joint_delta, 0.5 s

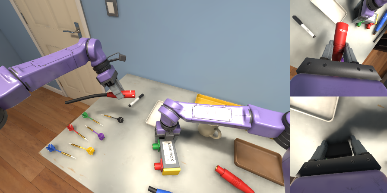R joints 99 40 77 112 63 96 41, 474 -105 13, 0 -1 -100, 2 -100 1, 71. L joints 118 28 69 67 108 102 -85, 604 96 196, -16 -43 -89, -98 0 18, 34. Torso joints 575. Base. Camera 179 -1 561, 74 -2 -67, -3 -100 0

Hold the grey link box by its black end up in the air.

R499503500505500499500487 L502499498502498503500490 B500500500
